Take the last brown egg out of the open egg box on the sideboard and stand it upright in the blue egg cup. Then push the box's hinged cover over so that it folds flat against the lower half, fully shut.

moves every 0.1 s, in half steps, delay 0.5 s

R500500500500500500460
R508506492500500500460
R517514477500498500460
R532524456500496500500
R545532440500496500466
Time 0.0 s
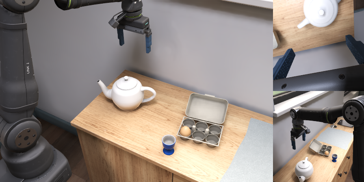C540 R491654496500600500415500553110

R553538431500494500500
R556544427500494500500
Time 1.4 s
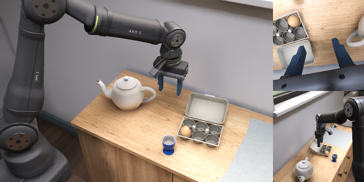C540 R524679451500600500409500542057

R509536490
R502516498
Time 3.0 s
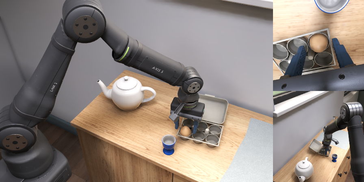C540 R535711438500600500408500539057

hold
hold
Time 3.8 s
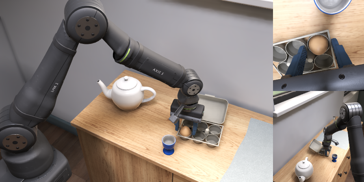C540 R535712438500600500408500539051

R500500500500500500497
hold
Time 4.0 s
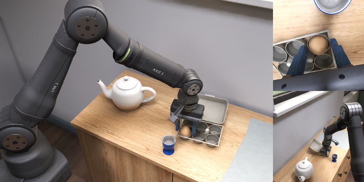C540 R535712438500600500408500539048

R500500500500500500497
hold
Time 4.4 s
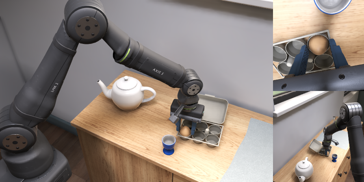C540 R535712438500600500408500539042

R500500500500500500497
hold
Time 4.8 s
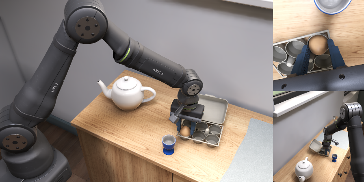C540 R535712438500600500408500539037

R500478500
R500454500
R500430500
R500420500
R494422496
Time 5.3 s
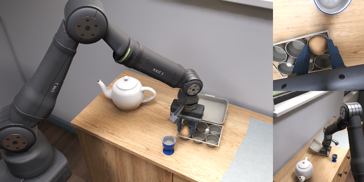C540 R535712438500600500408500539037

R490436491500498500500
R485454487500486500500
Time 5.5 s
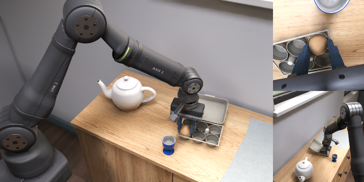C540 R535707438500600500408500539037

R483472485500474500500
R479484483498468500500
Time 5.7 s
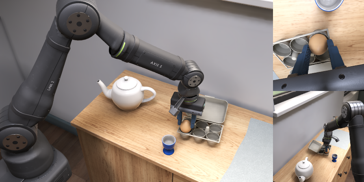C540 R535698438500600500408500539037

R475490479498464500500
R469494476500464502500
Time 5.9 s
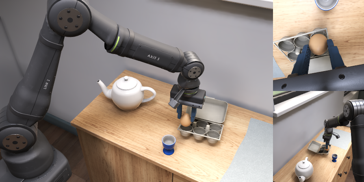C540 R534691437500600500408500538037

R465496472500464502500
R464500470500464500500
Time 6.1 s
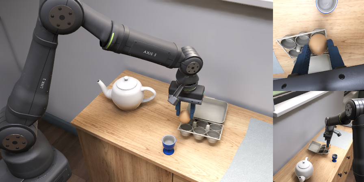C540 R532688435500600500404500530037

R464504470500462500500
R469508474500462500500
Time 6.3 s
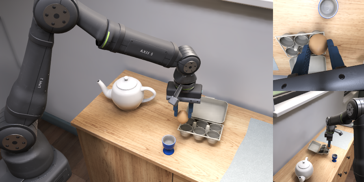C540 R529687433501600500401501516037

R475510479500466500500
R481518485500474500500
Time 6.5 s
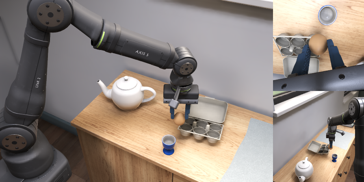C540 R526686430500600500400500503037

R488520491498484500500
R494514494
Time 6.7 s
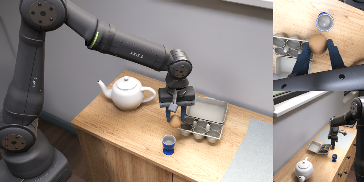C540 R522687427500600500401500489037

R498504498500498500500
R500500500
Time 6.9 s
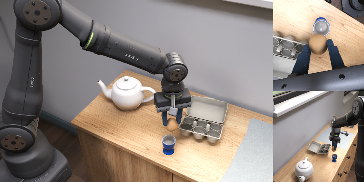C540 R519688425500600500403500476037

hold
R500504500
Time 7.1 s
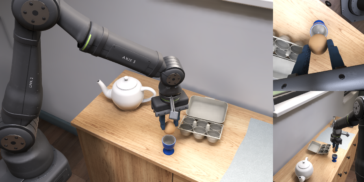C540 R517690423500600500405500470037

R502522500
R504540500
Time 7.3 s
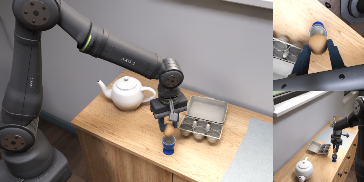C540 R517691423500600500405500469037

R504548500
R500544498
R500536500
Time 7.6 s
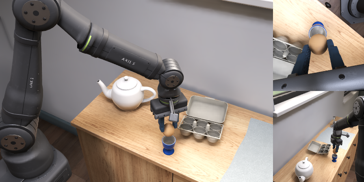C540 R517691423500600500405500469037

R500526500500500500517
R500514500
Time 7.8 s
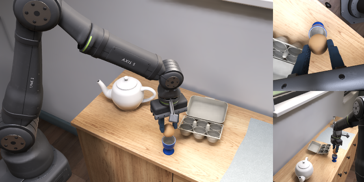C540 R517692423500600500405500469037

hold
hold
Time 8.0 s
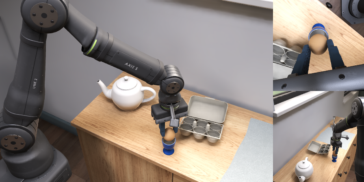C540 R518698423500600500405500469037

hold
hold
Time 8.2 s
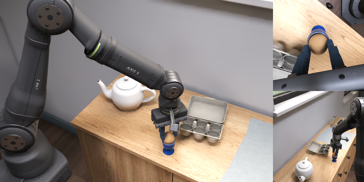C540 R518703423500600500405500469037

hold
hold
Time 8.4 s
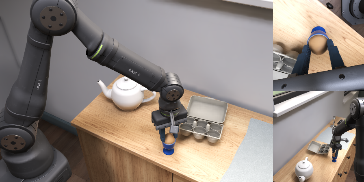C540 R518703423500600500405500469037

R500474500
R500448500500500500540
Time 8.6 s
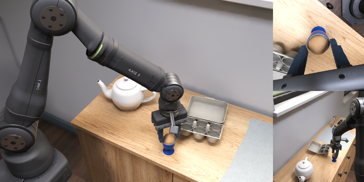C540 R518704423500600500405500469054

R500432500500496500540
R502432502498490502540
R508442508496484504540
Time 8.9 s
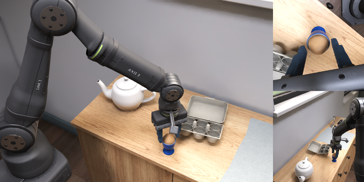C540 R518704423500600500405500469054

R519458519494478506540
R536482536492474508539
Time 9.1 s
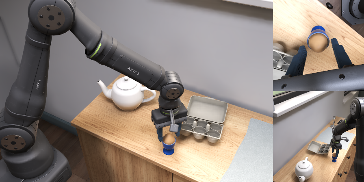C540 R518698423500600500405500469054

R551498551492470508500
R561508561492468508500
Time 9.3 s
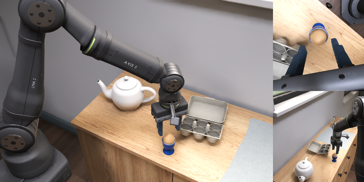C540 R518691423500600499406499466054

R563512563492468508500
R563514565492466508500
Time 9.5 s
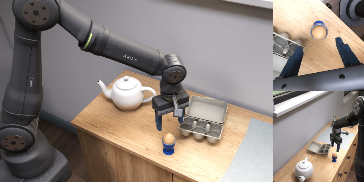C540 R520686425498600497409497458092

R565514565492466506500
R565514565494466506500
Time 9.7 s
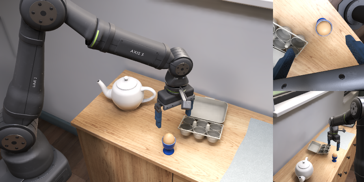C540 R525685430495600494414492449110

R563514563494468508500
R565516565492466508500
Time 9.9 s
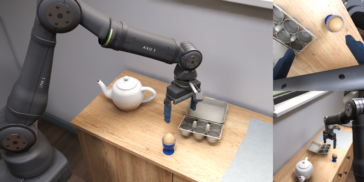C540 R532687437492599490421488439110

R563518563492468506500
R559526559494470506500
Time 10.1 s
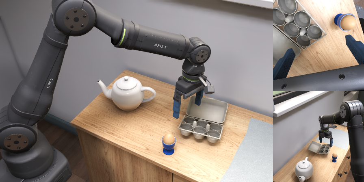C540 R539688444491599486431484430110

R551536555494474506500
R534540542496484502500
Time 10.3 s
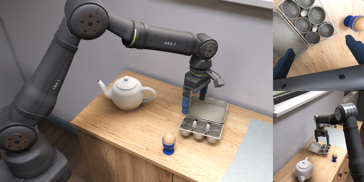C540 R546689451490598483440480422110

R521538529
R509522514
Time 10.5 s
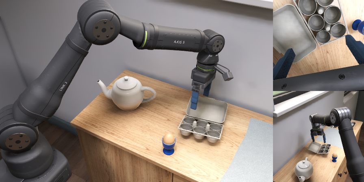C540 R553691458489597478451476416110

R502510506500500500500
hold
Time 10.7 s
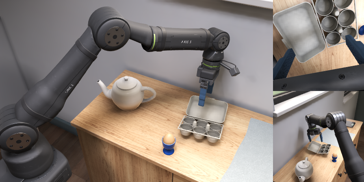C540 R558695464489596475460473412110

hold
R496518496498500500500
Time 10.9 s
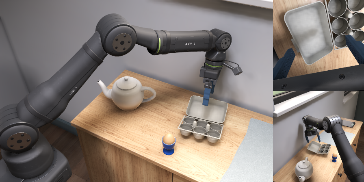C540 R561699467489596474463472411110

R494540494496498502500
R494554492494498502500
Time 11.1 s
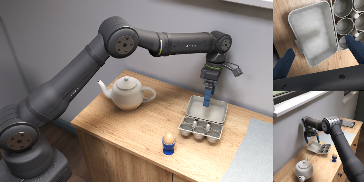C540 R561700468489596474463472412110

R495554488494500502500
R495548488494500502500
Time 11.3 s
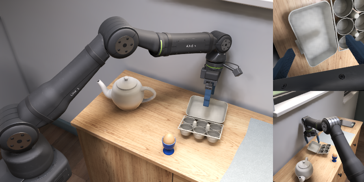C540 R561700468489596474463472411110

R495538490494500502500
R496518492
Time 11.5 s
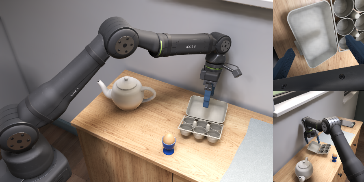C540 R560704467489596473463471412110

R498500492
R497480488496500502500
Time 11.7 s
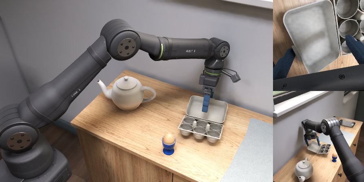C540 R560708466488595471464469412110

R495466488492500504500
R493458486490500505500
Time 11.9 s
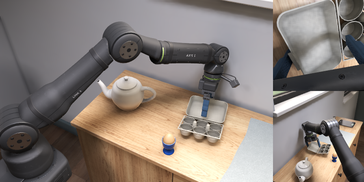C540 R559713465487594469464467413110

R493458484488500505500
R493460484490500503500
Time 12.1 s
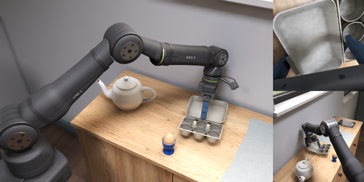C540 R559714464487594468464466413110

R495464488494500502500
R495464486494500502500
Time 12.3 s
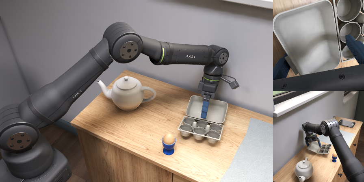C540 R558711463486593466465463414110

R495464484492500504500
R491464482488500505500
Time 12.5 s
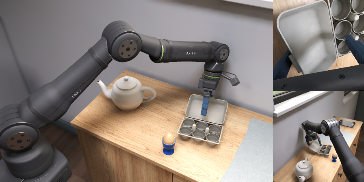C540 R558707461485592463465460415110

R493466482488500505500
R491468482490500505500
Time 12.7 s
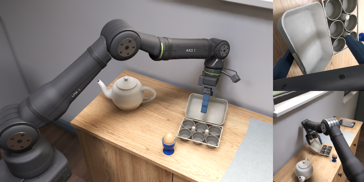C540 R557702460484590460466456417110

R493472480494500502500
R491474478
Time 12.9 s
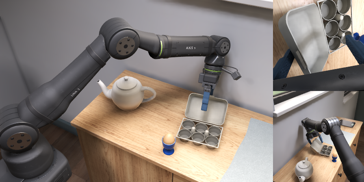C540 R557699458483589458466455418110

R491478480
R491480480
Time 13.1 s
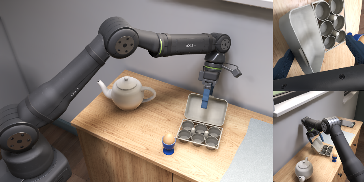C540 R556695456481586453467450420110

R491480478
R491482476
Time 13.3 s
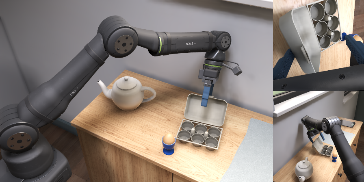C540 R555691454480585451468448421110

R491484478
R491486476
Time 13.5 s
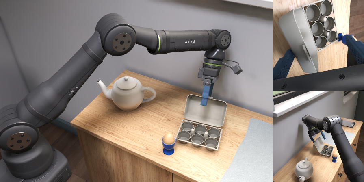C540 R554689452480585451468447421110

R491488474
R488490471
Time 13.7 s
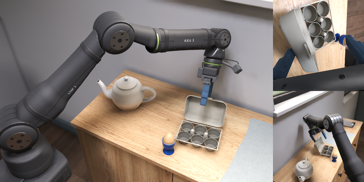C540 R553687449480585451468447421110

R486490469
R484492463
